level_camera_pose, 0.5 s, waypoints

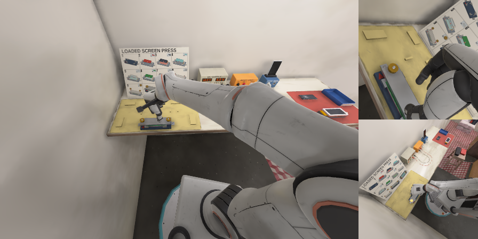R -130 501 436, 1 100 0, -59 0 81, 30, tips 21 30 176, 21 103 178, 9 61 105, -14 57 93, -30 55 85. Base. Camera 588, 0 78 63, 100 0 0
R467625359501600500441500581030t500500500i500500500m500500500r500500500l500500500 B500500500

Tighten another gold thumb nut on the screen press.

R473625360500600501407500536031m500501500r500500499
